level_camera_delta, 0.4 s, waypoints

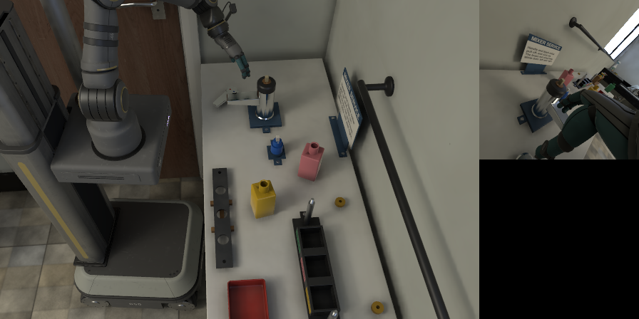R 0 861 1000, 21 98 7, 49 -4 -87, 70, tips 13 -2 105, 18 81 106, 3 81 105. Base. Camera 1007, 0 80 60, 100 0 0

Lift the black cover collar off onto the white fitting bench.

R562457445517519469501t500500500i500500500m500500500 B500500500
